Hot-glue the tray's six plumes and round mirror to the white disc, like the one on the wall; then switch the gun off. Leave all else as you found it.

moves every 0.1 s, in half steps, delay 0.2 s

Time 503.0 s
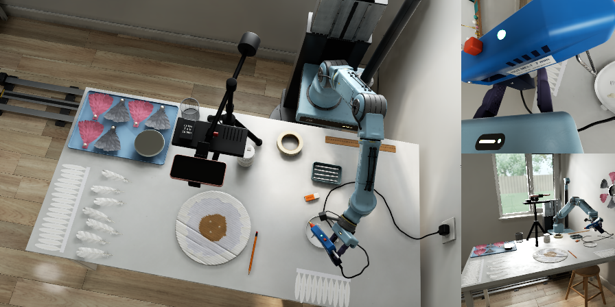C566 R598862317448551432475567570050e631803427

R576574492486490508500
R576572492486488508500
R572570492486488508500
R557568493489492504500
R539566496493494503500
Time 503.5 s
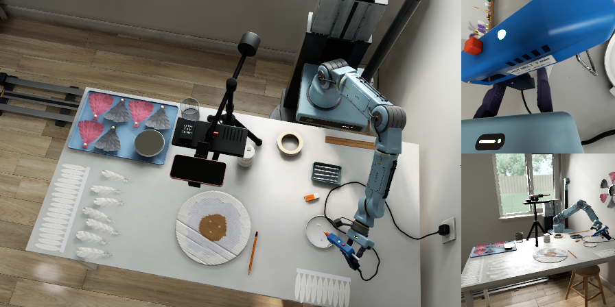C566 R619882315453538421462573557050e651814422

R518554497
R508546499498498501500
R500526500
R498510501
hold
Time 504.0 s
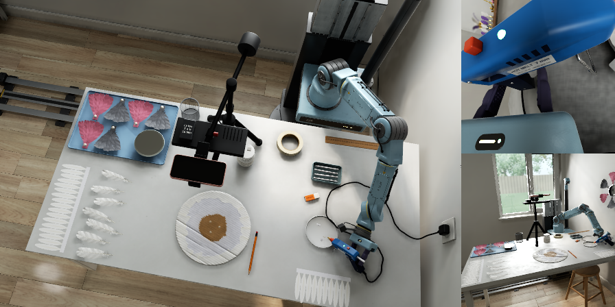C566 R627898314455533417459575552050e657826417

hold
R497504503500500500510
R494508507500500500512
R495508508
R496502506500500500511
R496500506
